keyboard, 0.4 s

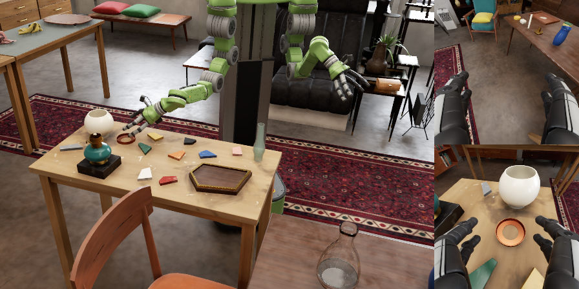R -361 849 1583, -82 56 7, 8 -1 100, 99, tips 19 -58 147, 18 58 147, -18 58 147, -18 -58 147. L 600 662 1572, 58 58 -57, -70 1 -71, 126, tips 18 74 147, 18 -74 147, -18 -74 147, -18 74 147. Base. Camera 1713, 1 51 86, 100 -2 0

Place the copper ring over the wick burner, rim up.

R> a15 f6 w10 q5 j2
